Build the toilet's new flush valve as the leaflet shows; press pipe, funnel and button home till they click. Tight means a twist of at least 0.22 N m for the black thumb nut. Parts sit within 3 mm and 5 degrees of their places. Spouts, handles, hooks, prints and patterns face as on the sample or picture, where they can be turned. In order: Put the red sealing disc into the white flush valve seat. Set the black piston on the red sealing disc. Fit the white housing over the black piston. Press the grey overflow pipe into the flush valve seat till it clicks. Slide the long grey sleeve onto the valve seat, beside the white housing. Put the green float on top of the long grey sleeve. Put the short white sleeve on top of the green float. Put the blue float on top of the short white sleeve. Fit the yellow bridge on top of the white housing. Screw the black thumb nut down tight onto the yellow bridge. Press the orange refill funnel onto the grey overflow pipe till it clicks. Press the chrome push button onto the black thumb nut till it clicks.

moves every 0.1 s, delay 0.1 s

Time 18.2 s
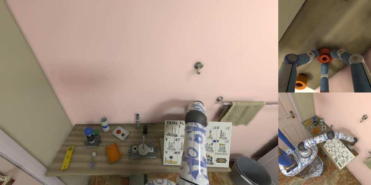C533 R607688399500600501480500598031t500476646i521512646m480511646e565595336

hold
Rm499501501
hold
R500499500t500505500i496498500m504498500
hold
R500499500t500505500i496498500m505497500
Rt500505500i496498500m504498500
Rt500505500i496498500m504498500
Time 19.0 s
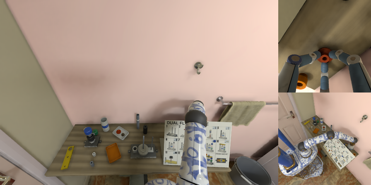C533 R607688399500600500480500598022t500482646i517510646m484509647e565595336

Rt500500501i496497500m502499500
Rt500503498i495497497m505497497
Rt500508496i490494494m512493494
Rt500514493i485491491m517490490
R497494498
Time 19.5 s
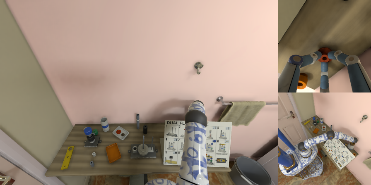C533 R607688399500600500480500598017t500484646i514509646m486508646e565595336

R493486496t500512494
R482480492
R469478487
R458477485
R452478485
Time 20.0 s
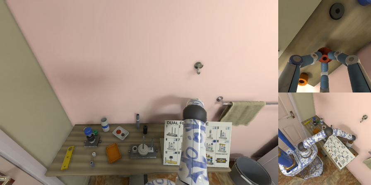C533 R597680395500600501480499598016t500484646i514509646m486508646e559584333

R450480488
R449480491
R449479494
R449478496
R449478497
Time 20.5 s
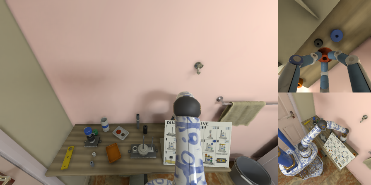C533 R571669390501600501480499598016t500484646i514509646m486508646e543567326

R449477496
R450476494
R451475492
R453474488e478484479
R455473484e480483476
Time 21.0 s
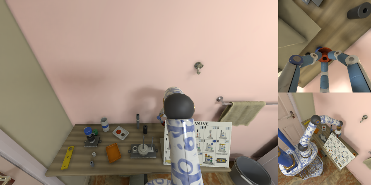C533 R545657386501600501480499598016t500484646i514509646m486508646e530558316

R457473479
R459473475
R461475471
R462477467
R465480463
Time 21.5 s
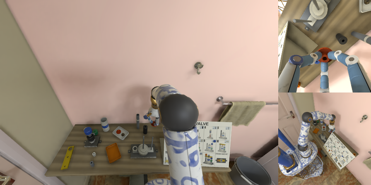C533 R523643373500600501480499598016t500484646i514509646m486508646e523548301

R467483460
R471488459
R476494461
R483500469
R489504479
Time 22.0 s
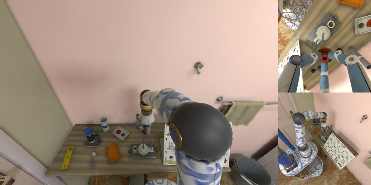C533 R508637353500600501480499598016t500484646i514509646m486508646e525540283

R494505489
hold
Ri486490492m516492491
hold
hold
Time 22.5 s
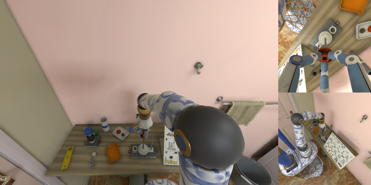C533 R506638349500600500480500598016t500484646i515508646m486508646e526539279

R500501501
R499502501499500500500
R499504501
R499505501
R500505500
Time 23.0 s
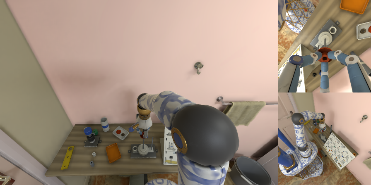C533 R505640349500600499480501598016t500484646i515508646m486508646e526540280

R500505500
R500505500
R500505500
R500505500i485491492m514491492
R500505500
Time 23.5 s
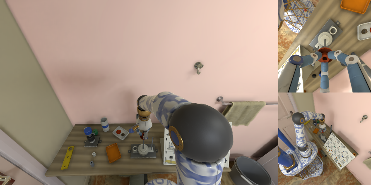C533 R505642349500600499480501598016t500484646i515508646m486508646e525540282

R500505500
R500505500
R500504500
hold
hold
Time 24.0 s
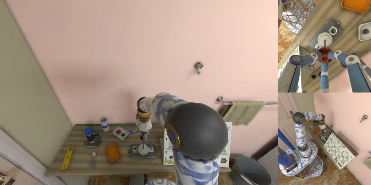C533 R505645349500600499480501598016t500484646i514508646m486508646e524540283

R500501499501500499500
R500508498507500497500t500510495i489493493m512493493
R500516497513500496500t500508496i491494495m510494495
R499519497516500495500t500507497i493495496m508495496
R499520497516500495500t500506498i494495497m507495497
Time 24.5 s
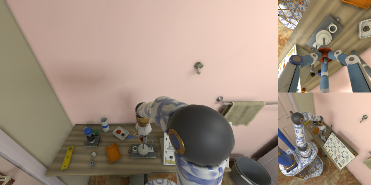C533 R505650349505599511480490597017t500484646i515509646m486508646e524540281

R499521497516500495500t500505498m507496497
R499522496516499495500t500503498i495495497m507495496
R498522496516499495500i495496497m506496496
R497522496515500496500t500504498i494496497m503498498
R497526497510500497500t500503499m502499499
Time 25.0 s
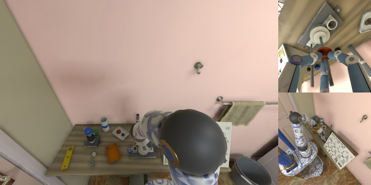C533 R505660349513591539478465591015t500485645i515509646m488507645e520540278

R498529498i495496498
R499529500t500501500i498499499m506498498
R500525500m506498498
R500517500
R499508500
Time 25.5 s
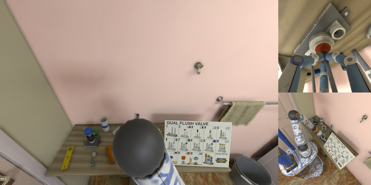C533 R505674348515588544477460588010t500488644i510505644m486506646e499548279

hold
hold
R500500500
hold
hold
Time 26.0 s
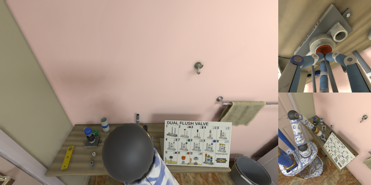C533 R505675348515588544477459588009t500488644i510505644m486506646e494550278

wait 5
R499498502
R498498502
R498500502
R498502501
R498501501t500497501i503502501m502502499
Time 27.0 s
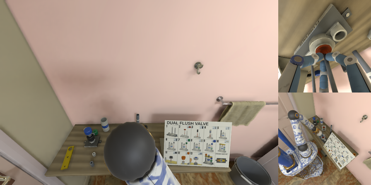C533 R505675348515588544477459588009t500488644i510505644m486505646e494550279

R499499501t500491502i508505503m496505501
R499497502t500487502i512507503m493507501
R500497501m493507501
R500498500
hold
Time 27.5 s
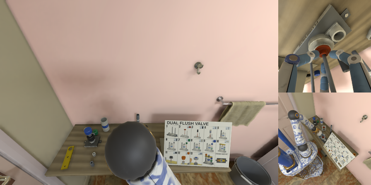C533 R505675348515588544477459588030t500476647i520511647m480511647e495549279

R500499501
hold
hold
R500491500499500500500
R500481501498499501500
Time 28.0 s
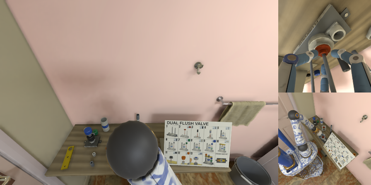C533 R505674348515588545477459588035t500475647i522513647m478513647e496549279

R503467504495496502500
R504457505491493502500t500498500i502501500m498501500
R507449508488492503500t500492500i507504500m493504500
R508448511486491503500t500491500i508504500m493504500
R509452517486490503500
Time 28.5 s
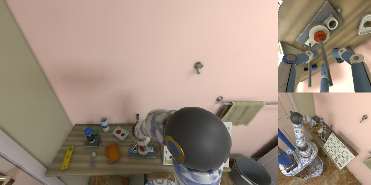C533 R506657350510593535471469590041t500472647i524514647m475514647e524539278

R511461523486490503500i503502500
R511479530487491502500
R509497535488492501500
R505516539489492501500
R502528542489492501500e482526559
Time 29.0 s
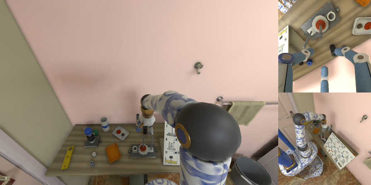C533 R511641362501599513456489589053t500465647i530517647m470517647e527540285

R501534543492494500500
R500534543495496500500
R501532537
R501530529
R499525518
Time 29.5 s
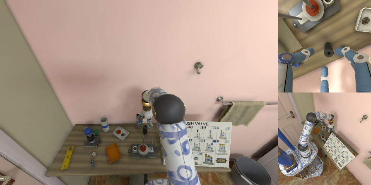C533 R511657383500600499448501585053t500465647i530517647m470517647e520556312

R499518509
R500509503
hold
hold
hold
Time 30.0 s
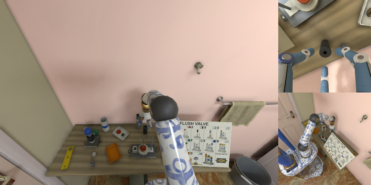C533 R511665388500600500448500585053t500465647i530517647m470517647e519562318

R500505500
R499511501
R499519501
R499523501
R500521500
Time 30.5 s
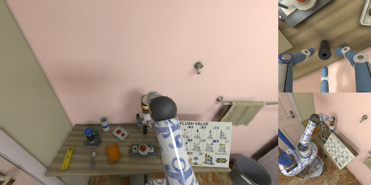C533 R511669388500600500448500585053t500465647i530517647m470517647e519563320

R500514500
hold
R500502500
hold
Rt500505500i495497500m505497500
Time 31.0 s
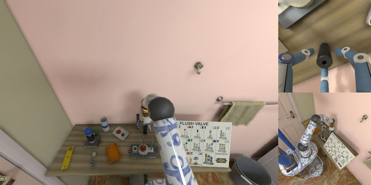C533 R511676388500600500448500585053t500465647i530517647m470517647e518566323

R500499500
Rt500505500i495497500m505497500
Rt500505500i495497500m505497500
Rt500505500i495497500m505497500
Rt500505500i495497500m505497500
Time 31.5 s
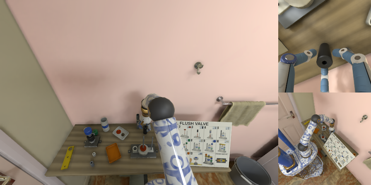C533 R511676388500600500448500585041t500471647i524514647m476514647e518566323

Rt500505500i495497500m505497500
Rt500505500i495497500m505497500
Rt500503499i496498498m505497498
Rt500507496i490494494m511494494
Rt500512494i484491491m517490490
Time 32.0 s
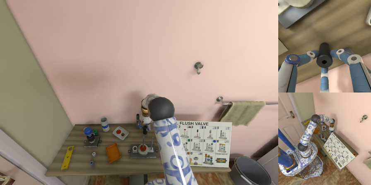C533 R511676388500600500448500585031t500476647i520512648m480512648e518566323

Rt500513494i483491491m517490490
Rm516491492
hold
hold
R500491498
R499481496
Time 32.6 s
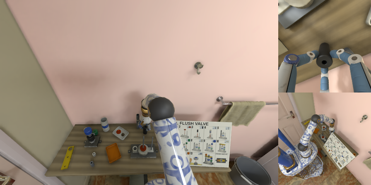C533 R511676388500600500448500585029t500477646i520511646m481511646e518566323

R497469491
R496460486
R496454480
R496452478
R496452477
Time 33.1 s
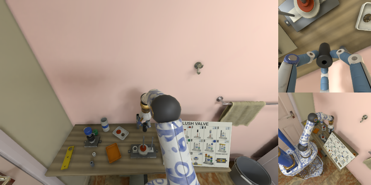C533 R509659383500600500448499585029t500477646i520511646m481511646e520556313

R498452476
R499453473
R499455471
R498459466
R497466461
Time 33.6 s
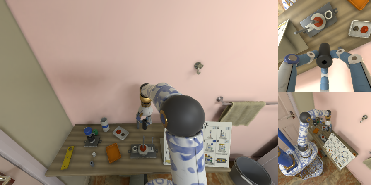C533 R508635369500600501448499585029t500477646i520511646m481511646e524544294

R496478460
R494489463
R494500474
R495506485
R497506494i483492492m515490492
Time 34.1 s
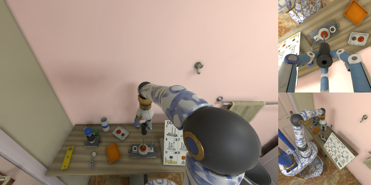C533 R506625351500600501448499585029t500477646i520511646m481511646e530538277

R499502498
hold
hold
hold
R501502501499500500500
